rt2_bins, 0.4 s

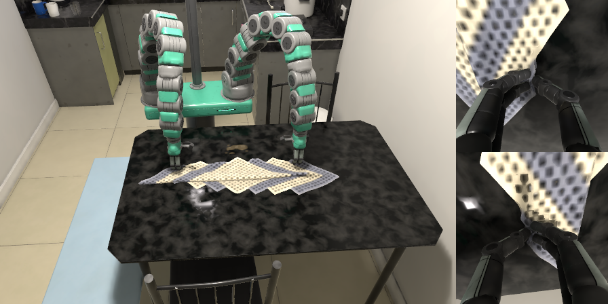R 507 -115 780, 4 -1 -100, 99 -13 4, 0, tips 0 -10 145, 12 6 147, -12 7 147. L 523 425 779, 3 -1 -100, -100 8 -3, 1, tips 0 8 146, 12 -10 147, -12 -9 146. Camera 1634 15 1818, -75 7 -65, 10 99 -1

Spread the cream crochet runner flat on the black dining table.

0 132 130 141 128 128 128 255 128 128 128 128 128 128 128 128 128 132 130 141 128 128 128 255 128 128 128 128 128 128 128 128 128
